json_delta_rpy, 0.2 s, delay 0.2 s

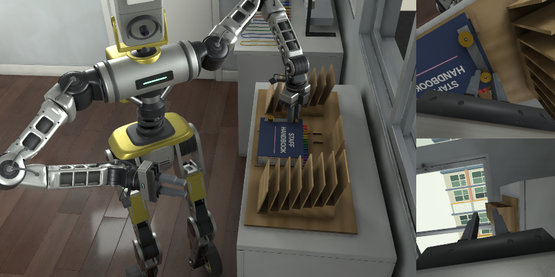R 374 -45 1021, 70 71 -1, 6 -7 -100, 30. L 167 473 948, 0 0 -100, -32 95 0, 24. Base. Camera 1224 -327 1894, -72 32 -62, 44 90 -5

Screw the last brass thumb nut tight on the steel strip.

{"left": {"position": {"x": -0.8, "y": -0.6, "z": 0.0}, "grip": 0.35}}
